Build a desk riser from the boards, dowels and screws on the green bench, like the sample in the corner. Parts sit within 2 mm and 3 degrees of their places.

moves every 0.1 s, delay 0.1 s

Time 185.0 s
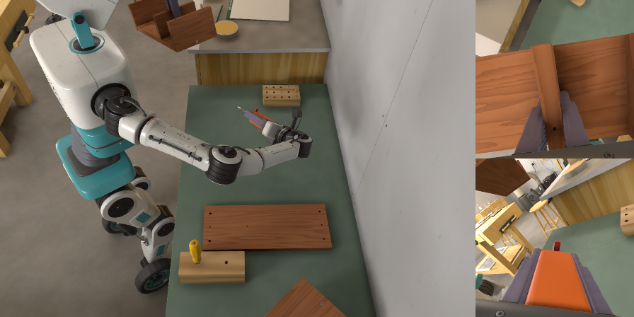C552 R508757507443529577571564529042e486709410 L441714571518596478556471423017e371681615

B511501574
L499496499 B510501570
B509500565
B509500559
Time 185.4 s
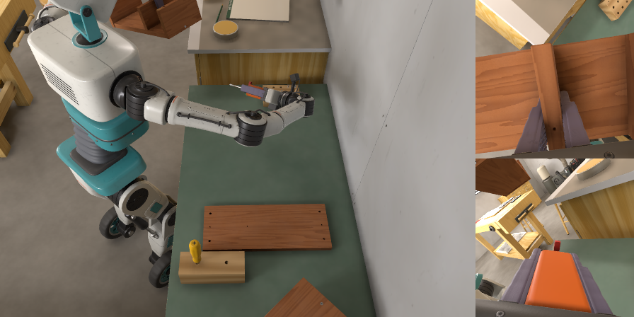C552 R503757540427529562563564544042e504709442 L424714588523596482572471437017e344681615

B508500552
B506501543
R500498498 B505501534
B504500524
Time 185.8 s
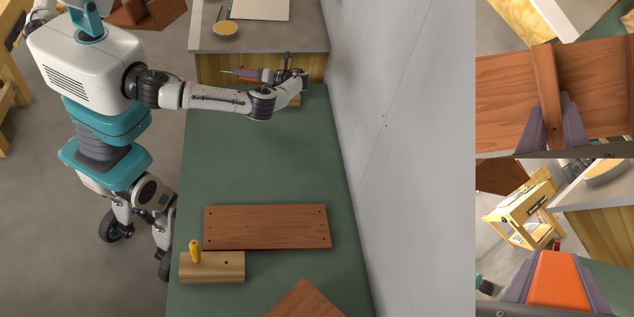C552 R496757561419529551556564553042e513709466 L410715596525596486581471449017e326681610

R501499498 L500496499 B502500514
L501496499
hold
hold
